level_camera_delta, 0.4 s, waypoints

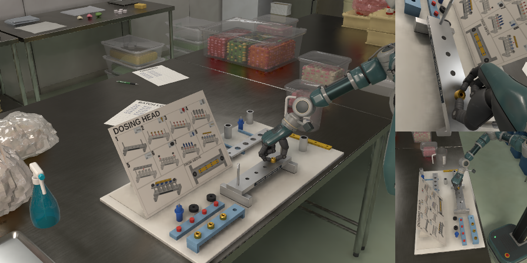R 255 798 1333, 1 100 0, -99 1 -12, 7, tips 18 31 107, 18 61 108, 6 45 62, -10 43 56, -22 42 51. Base. Camera 861, -1 45 89, 100 1 0

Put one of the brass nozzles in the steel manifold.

R500501500500500500503t500498500i500502500m500499501r500499500l500500500
